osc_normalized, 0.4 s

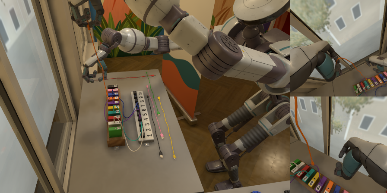R 920 -61 216, -3 38 -92, 98 18 4, 9, tips 24 37 133, 26 79 135, 9 54 93. L 898 91 567, 0 0 -100, -100 0 0, 0, tips 24 -46 134, 28 -68 136, 9 -56 79. Base. Camera 811 942 880, -12 -78 -61, -99 15 0

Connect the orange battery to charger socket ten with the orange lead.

[0.004, 0.145, 0.002, 0.000, 0.000, 0.000, 0.85, 0.000, 0.000, 0.000, 0.000, 0.000, 0.000, 0.000, 0.000, 0.000, -0.001, 0.004, -0.001, 0.000, 0.000, 0.000, 0.99, 0.000, 0.000, 0.000, 0.000, 0.000, 0.000, 0.000, 0.000, 0.000, 0.000, 0.000, 0.000]
